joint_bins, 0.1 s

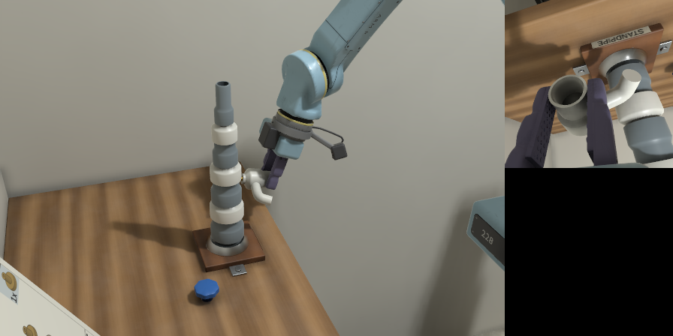R joints 23 32 -3 114 39 25 -70, 547 -179 90, 37 8 -92, 2 100 10, 27. Torso joints 462. Base. Camera 824 607 625, -25 -81 -52, -95 30 0

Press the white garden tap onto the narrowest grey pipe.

143 122 147 134 147 115 115 62 128 128 128 128
